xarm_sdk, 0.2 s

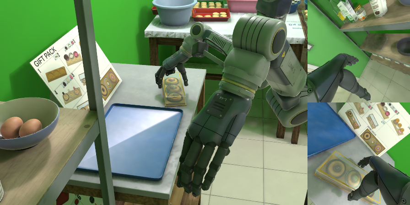R 256 -548 40, 0 0 -100, 91 -41 0, 91, tips 15 -7 124, 24 98 125, 6 98 125, -10 42 58, -22 41 53. L 593 208 303, 0 0 -100, -94 -34 0, 96, tips 15 12 123, 21 -106 124, 4 -106 125, -13 -107 122, -28 -104 102. Base. Camera 881 632 726, -36 -79 -50, -90 43 -4
right.set_servo_cartesian([256.4, -547.8, 40.1, 180.0, 0.3, 66.1])
right.set_gripper_position(801)
right.move_thumb(14.8, -7.5, 124.0)
right.move_index(23.8, 97.6, 125.3)
right.move_middle(6.4, 98.4, 125.5)
right.move_ring(-9.7, 42.0, 57.6)
right.move_little(-21.9, 40.7, 52.7)
left.set_servo_cartesian([593.0, 207.5, 302.9, 179.9, 0.2, -70.2])
left.set_gripper_position(850)
left.move_thumb(15.1, 12.0, 123.1)
left.move_index(21.1, -105.7, 124.2)
left.move_middle(4.0, -106.2, 125.3)
left.move_ring(-12.5, -106.9, 121.5)
left.move_little(-28.1, -104.4, 102.2)
base.move(0.0, 0.0, 0.0)

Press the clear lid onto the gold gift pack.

right.set_servo_cartesian([253.5, -548.8, 74.2, 180.0, 0.3, 66.1])
right.set_gripper_position(843)
right.move_thumb(14.8, -8.3, 124.0)
right.move_index(23.8, 101.0, 125.3)
right.move_middle(6.4, 101.7, 125.3)
right.move_ring(-9.7, 41.1, 63.0)
right.move_little(-21.5, 39.3, 57.0)
left.set_servo_cartesian([593.0, 207.5, 302.8, 179.9, 0.2, -70.2])
base.move(0.1, -0.1, 0.0)
